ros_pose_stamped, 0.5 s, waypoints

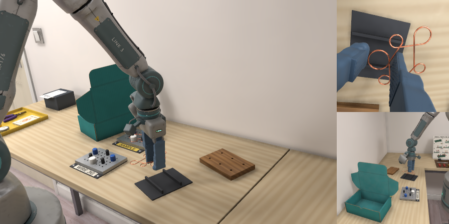R 457 -53 879, 2 9 -100, 26 96 10, 35. Base. Camera -92 -776 1372, 61 70 -36, 73 -68 -9
pose: {position: {x: 0.4575, y: -0.0526, z: 0.8795}, orientation: {x: 0.132, y: 0.990, z: 0.049, w: 0.005}}
gripper: {position: 0.0353}
base: {forward: 0.0000, left: 0.0000, turn_left: 0.000}

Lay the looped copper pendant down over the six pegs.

pose: {position: {x: 0.4347, y: 0.0630, z: 0.8810}, orientation: {x: 0.417, y: 0.907, z: 0.051, w: 0.020}}
gripper: {position: 0.0294}
base: {forward: 0.0002, left: 0.0000, turn_left: 0.000}
